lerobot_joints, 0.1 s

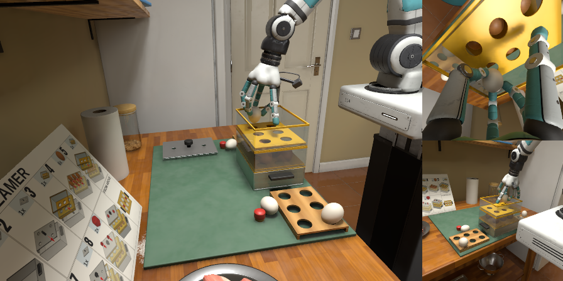R joints 8 2 134 -1 29 -7, 480 -62 205, 25 -5 -97, 97 0 25, 36, tips 0 -25 146, 98 -32 141, 16 22 147, -15 21 146, -89 -29 145. Torso joints 773. Base. Camera 751 756 459, -14 -91 -38, -99 16 -4
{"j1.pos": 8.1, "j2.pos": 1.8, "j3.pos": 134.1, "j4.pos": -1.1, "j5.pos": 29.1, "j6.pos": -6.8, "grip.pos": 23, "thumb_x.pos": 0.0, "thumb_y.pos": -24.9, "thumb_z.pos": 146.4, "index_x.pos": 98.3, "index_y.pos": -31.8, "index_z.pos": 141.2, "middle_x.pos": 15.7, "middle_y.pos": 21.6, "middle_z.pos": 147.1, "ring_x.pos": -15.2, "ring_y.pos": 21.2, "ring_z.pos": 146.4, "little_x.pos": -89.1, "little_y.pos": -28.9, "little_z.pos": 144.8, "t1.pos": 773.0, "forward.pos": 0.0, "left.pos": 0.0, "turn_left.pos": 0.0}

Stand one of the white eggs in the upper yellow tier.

{"j1.pos": 8.7, "j2.pos": 2.9, "j3.pos": 133.5, "j4.pos": 1.0, "j5.pos": 29.2, "j6.pos": -9.0, "grip.pos": 13, "thumb_x.pos": 0.0, "thumb_y.pos": -17.8, "thumb_z.pos": 143.3, "index_x.pos": 99.5, "index_y.pos": -32.2, "index_z.pos": 140.6, "middle_x.pos": 10.5, "middle_y.pos": 15.3, "middle_z.pos": 143.8, "ring_x.pos": -10.3, "ring_y.pos": 15.9, "ring_z.pos": 143.3, "little_x.pos": -89.2, "little_y.pos": -29.0, "little_z.pos": 144.7, "t1.pos": 773.0, "forward.pos": -0.2, "left.pos": -0.3, "turn_left.pos": 0.0}
